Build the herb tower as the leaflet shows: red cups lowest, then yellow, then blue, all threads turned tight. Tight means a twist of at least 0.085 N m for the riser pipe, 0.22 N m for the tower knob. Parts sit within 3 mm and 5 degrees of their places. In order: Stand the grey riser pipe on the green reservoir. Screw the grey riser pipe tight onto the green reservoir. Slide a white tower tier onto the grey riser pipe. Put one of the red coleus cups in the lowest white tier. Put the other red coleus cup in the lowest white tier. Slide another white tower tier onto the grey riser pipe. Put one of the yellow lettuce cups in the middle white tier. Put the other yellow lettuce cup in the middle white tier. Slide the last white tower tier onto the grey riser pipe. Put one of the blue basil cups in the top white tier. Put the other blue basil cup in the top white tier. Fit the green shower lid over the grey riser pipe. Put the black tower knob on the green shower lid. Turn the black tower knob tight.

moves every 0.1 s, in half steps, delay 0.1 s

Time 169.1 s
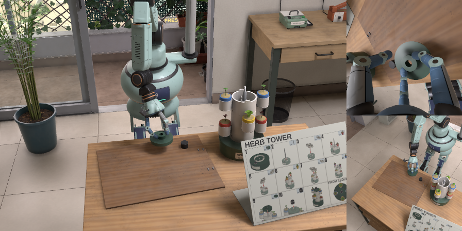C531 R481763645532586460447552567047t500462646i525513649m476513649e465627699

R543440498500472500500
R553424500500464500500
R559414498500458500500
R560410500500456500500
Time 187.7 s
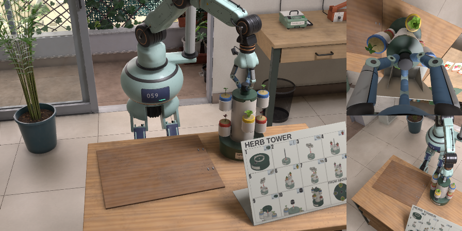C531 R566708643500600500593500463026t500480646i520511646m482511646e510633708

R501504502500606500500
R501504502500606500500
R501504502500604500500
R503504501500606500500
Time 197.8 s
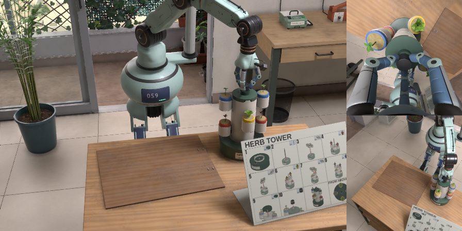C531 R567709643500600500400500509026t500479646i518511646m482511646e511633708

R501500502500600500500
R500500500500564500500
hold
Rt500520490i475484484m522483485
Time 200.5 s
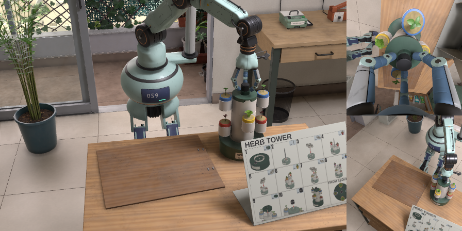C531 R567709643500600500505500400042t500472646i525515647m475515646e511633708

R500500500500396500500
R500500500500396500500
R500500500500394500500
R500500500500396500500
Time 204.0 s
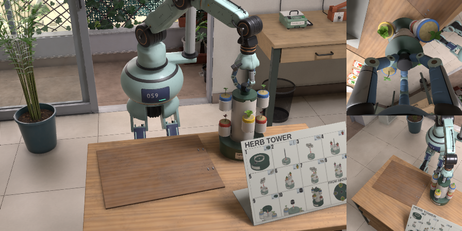C531 R567709643500600500488500599027t500479646i518511646m482511646e511634708

R500498500499606498500t500519491i475485485m523487486
R500498500499606498500t500522489i473484482m526485483
R498498501500604500500i472484481
R500498500500604500500m526485483
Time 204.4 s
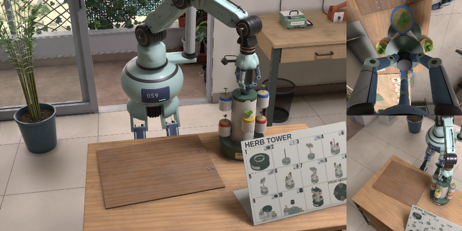C531 R567709643500600500562500579026t500479646i518511646m482510646e510633708

R501498502500606500500
R501498502500606500500
R500498500500604500500
R500498500500604500500
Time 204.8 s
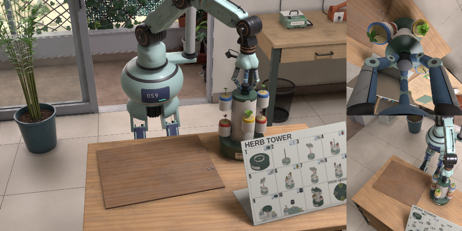C531 R567709643500600500599500512026t500479646i518511646m482510646e511633708

R500498500500606500500
R501498502500606500500
R501498502500608500500
R500498500500606500500
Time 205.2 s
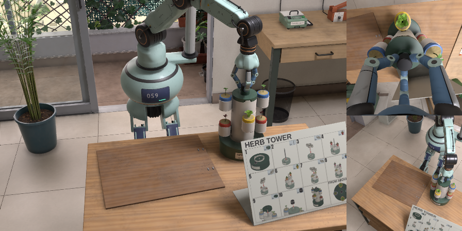C531 R567709643500600500578500437026t500479646i518511646m482510646e511633708

R500498500499604498500
R500498500499604498500
R500498500500606500500i472483482m527487483
R502498499500606500500
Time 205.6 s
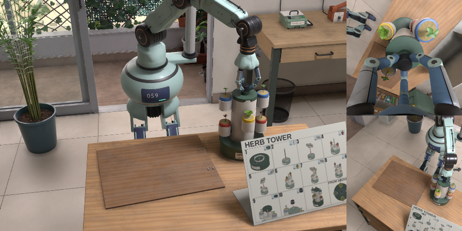C531 R567709643500600500501500400026t500479646i518510646m482510646e510633708

R502500499500606500500
R500500500500606500500
R500498500500606500500
R500498500500604500500
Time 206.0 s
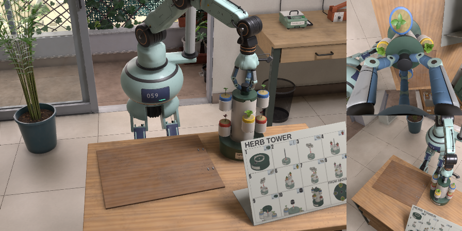C531 R567709643500600500436500423026t500479646i518510646m482510646e511633708

R500500500500604500500
R499500498500606500500
R499500498500606500500
R500500500500606500500
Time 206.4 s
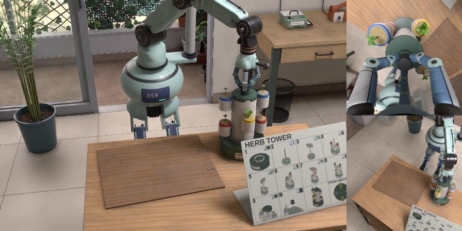C531 R567709643500600500401500489026t500479646i518510646m482511646e511633708

R500498500500608500500
R500500500500606500500
R500500500500582500500
R500498500500540500500
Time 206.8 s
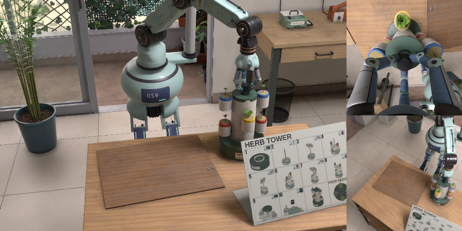C531 R567709643500600500421500561026t500479646i519510646m482511646e510633708

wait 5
R498498501
hold
hold
Rt500517492i478487487m521489488
Rt500506498i492495497m507496497
Rt500499500i501500500m499500500
Rt500497500i503501500m498502500
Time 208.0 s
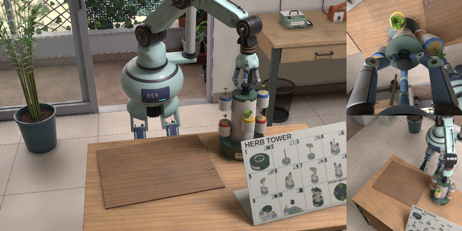C531 R567709643500600500422500562029t500478647i519511647m481511646e510633708

Rt500496500i504502500m496503500
Rt500494500i505504500m495504500
Ri504503500
Rt500498500m497501500
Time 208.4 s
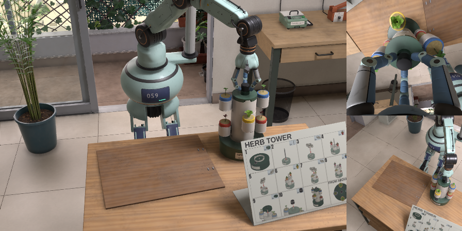C531 R567709643500600500422500562041t500471647i524514647m476514646e510633708

R500500500500492500500
R500500500500456500500
R500500500500416500500
R500500500500398500500
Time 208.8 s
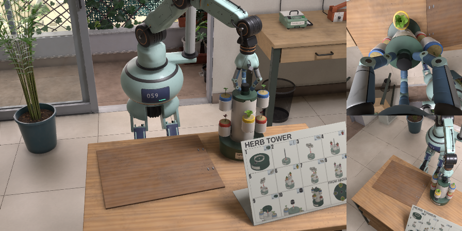C531 R567709643500600500406500534042t500471647i525515647m475514646e510633708

R500500500500394500500
R500500500500394500500
R500500500500394500500
R500500500500394500500
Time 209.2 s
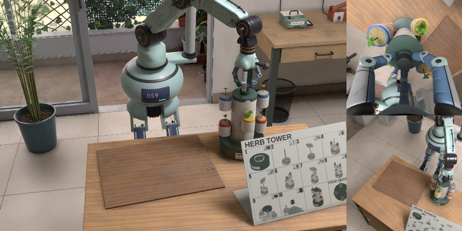C531 R567709643500600500415500447042t500471647i525515647m475514646e510633708

R500500500500392500500
R500500500500394500500
R500500500500394500500
R500500500500394500500
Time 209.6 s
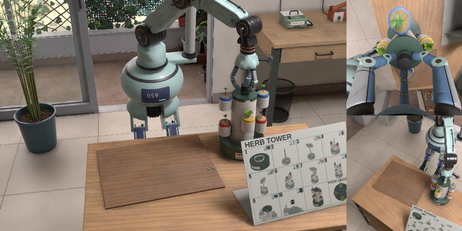C531 R567709643500600500478500403042t500471647i525515647m475514646e510633708

R500500500500392500500
R500500500500392500500
R499500498500394500500
R499500498500394500500
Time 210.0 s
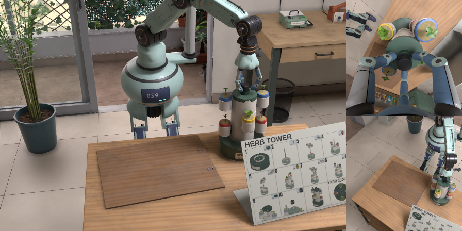C531 R567709643500600500546500411042t500471647i525515647m475514646e510633708

R500500500500394500500
R500500500500394500500
R500500500500394500500
R500500500500394500500
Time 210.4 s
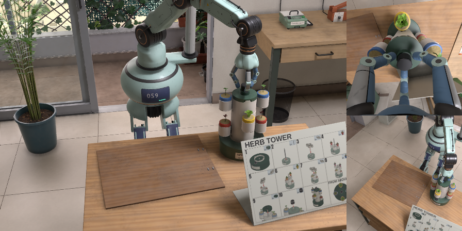C531 R567709643500600500596500471042t500471647i525515647m475514646e510633708

R500500500500392500500
R500500500498394501500
R500500500498400501500
R501500502500436500500
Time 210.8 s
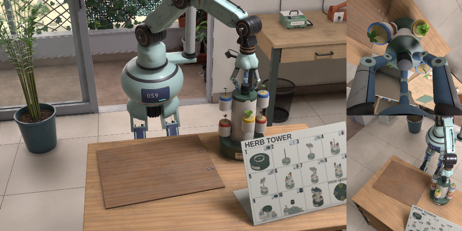C531 R567709643500600500588500547042t500471647i525515647m475514646e510633708

hold
hold
hold
hold
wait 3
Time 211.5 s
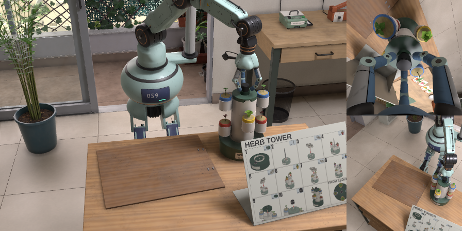C531 R567709643500600500583500555042t500471647i525515647m475514646e510633708

Rt500505500i496498500m504498500
hold
Rt500505500i496498500
Rt500505500i496497500m504498500
Rt500505500i496497500
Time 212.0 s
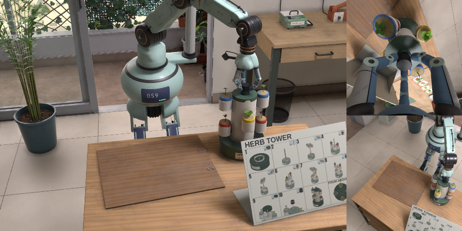C531 R567709643500600500583500555032t500477647i521512647m479512646e510633708

Rt500499500i496497500m504498500
Rt500504498i495497498m505497498
R502502499t500514494i484491491m516491492
Rt500523489i474486484m525486485
Rt500524487i472484481m527484482
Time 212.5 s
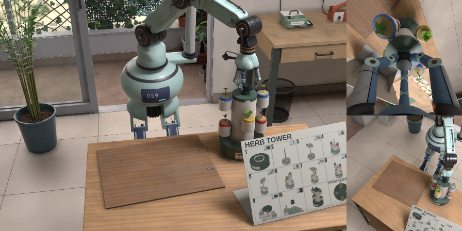C531 R567709643500600500583500555027t500479646i519511646m482511646e510633708

R500500500500520500500t500523488
R500500500500558500500
R502500499500586500500i472485482
R502500499500596500500
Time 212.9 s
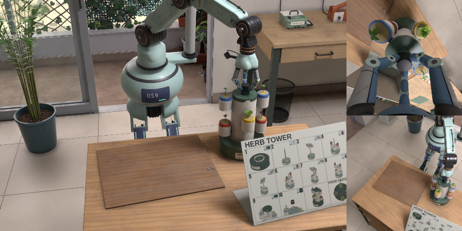C531 R567709643500600500598500521026t500480646i519510646m482511646e510633708

R500500500500598500500
R500500500500598500500
R500500500500596500500
R500500500500596500500
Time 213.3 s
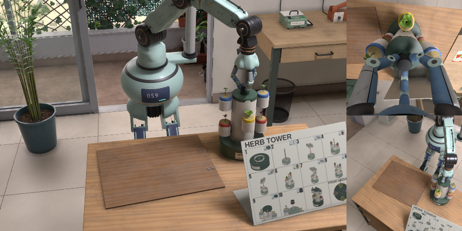C531 R567709643500600500582500443026t500480646i519510646m482512646e510633708

R500500500500596500500
R499500498500596500500i472486482m525482482
R499500498500590500500
R500500500500576500500
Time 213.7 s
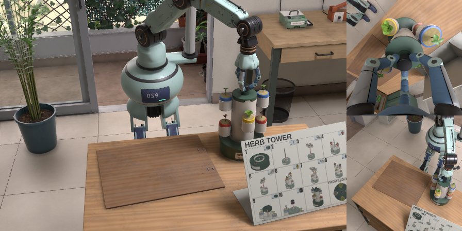C531 R567709643500600500529500404026t500480646i519510646m482512645e511633708

R500500500500566500500
R500500500499562498500
R500500500499558498500
R500500500500552500500i470488482m523481483
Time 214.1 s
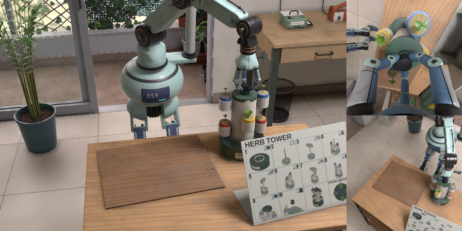C531 R567709643500600500485500401026t500480646i520509646m483512645e510633708

R500500500500548500500
R500500500500540500500
R500500500500528500500m522479483
R500500500500514500500
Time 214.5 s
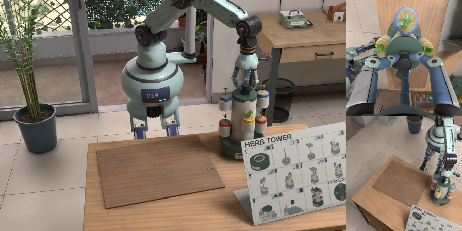C531 R567709643500600500462500407026t500480646i520509646m483512645e510633708

hold
hold
R500500500500520500500i469489481
R500500500500540500500
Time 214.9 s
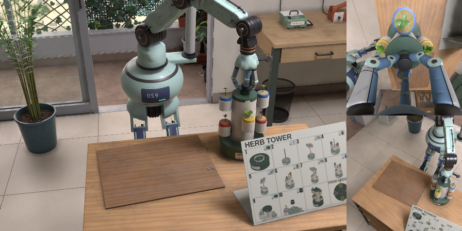C531 R567709643500600500452500412026t500480646i520510646m483512645e510633708

R500500500500546500500
R500500500500544500500m521478483
R500500500500538500500
R500500500500530500500
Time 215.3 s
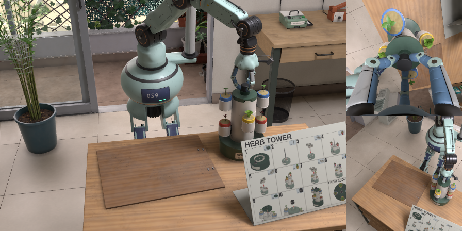C531 R567709643500600500429500430026t500480646i519510646m483512645e510633708

hold
R500500500500506500500
hold
Ri469490481m521477483
R500500500498506501500
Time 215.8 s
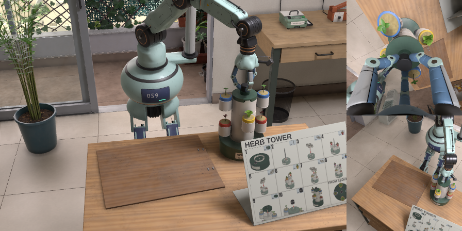C531 R567709643501600500426501433026t500480646i519510646m483512645e510633708

R500500500500520500500
R500500500500532500500
R500500500500534500500
R500500500500530500500t501522488m520476483
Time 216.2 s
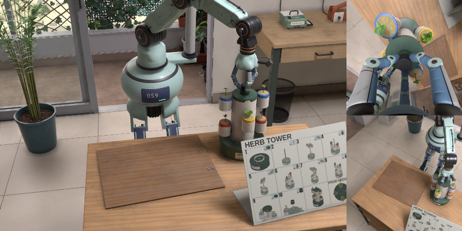C531 R567709643500600500416500445026t500480646i519511646m483512645e510633708

R500500500500518500500
hold
hold
R500500500501516502500
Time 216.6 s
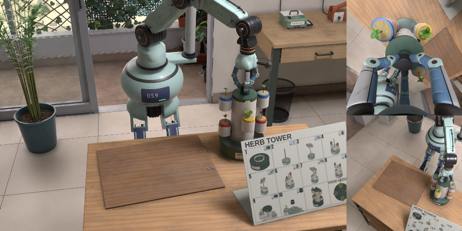C531 R567709643501600500411500454026t500480646i518511646m483512645e510633708

R500500500501528502500
R500500500500522500500
hold
Rt501522488i471488482m520475483
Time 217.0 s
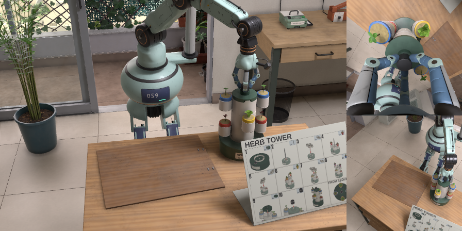C531 R567709643500600500406500465026t500480646i518511646m483512645e510633708

hold
R500500500500506500500
R500500500500520500500
R500500500500532500500
R500500500498526501500
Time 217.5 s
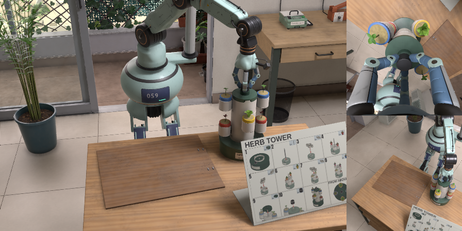C531 R567709643500600500404501473026t500479646i518511646m483511645e510633708

hold
R502500499500504500500t501523488m518474483
hold
Rt501518492i477490488m517482488
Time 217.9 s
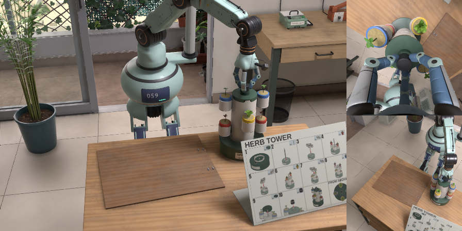C531 R567709643500600500402500480026t500479646i519510646m483511645e510633708

Rt500506498i492497497m505493497
Rt500499500i501501500m499500500
Rt500497500i502502500m497501500
Rt500495500i503503500m496501500
Rt500484500i513509500m485506500
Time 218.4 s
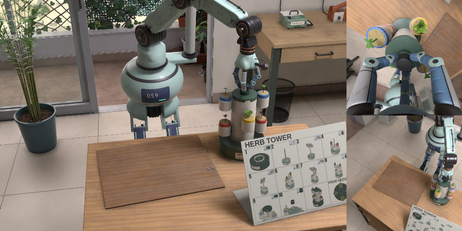C531 R567709643500600500402500481035t500474647i523512646m480514646e510633708

Rt500486500i511507500m483507500
Rt500491500m489504501
Ri503502500
hold
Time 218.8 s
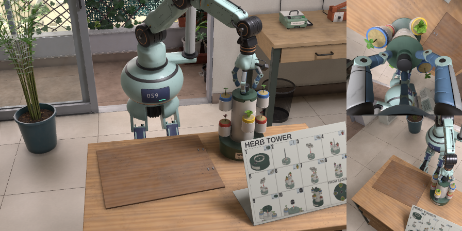C531 R567709643500600500402500481060t500462647i532518646m466519647e510633708

Rm501500500
hold
R500496500
R500482500
R498462504
R487444517493500495500
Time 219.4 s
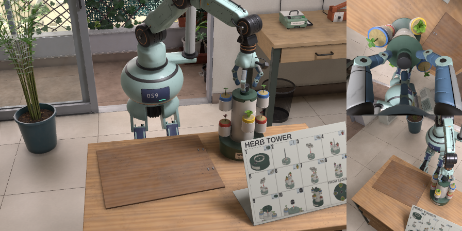C531 R567704643501600499402501481060t500462647i532518646m467520647e510632708

R475436533484500488500
R462448550478500482500
R452464560475500480500
R449474564474500478500
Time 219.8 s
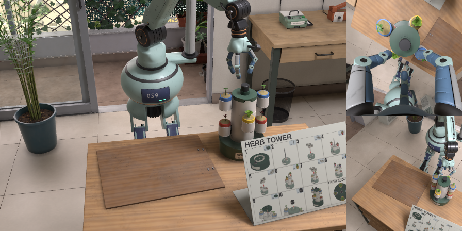C531 R560694652512598484402509481060t500462647i532519646m467520647e495614725

R449478564474500478500
R450482561475500480500
R455484558476500482500
R468488541483500487500
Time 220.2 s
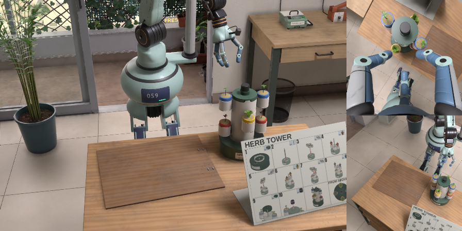C531 R550690665527590465405520478060t500462647i532519646m467520647e476603746

R480492525489500493500
R491496512495500496500
R497498506499500498500
hold
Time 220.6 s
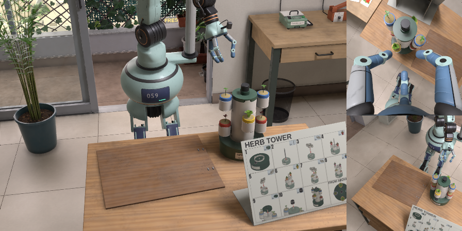C531 R547688669531586460406523477060t500462647i532519646m467520647e471602751

hold
hold
hold
hold
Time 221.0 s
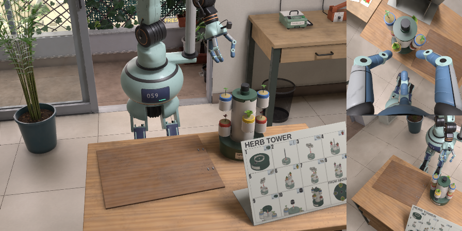C531 R547688669531587460405523477060t500462647i532519646m467520647e471602751

hold
hold
hold
hold
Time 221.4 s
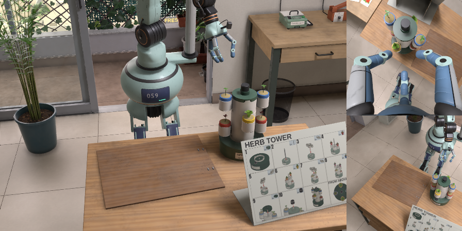C531 R547688669531587461405523477060t500462647i532519646m467520647e471602751

done
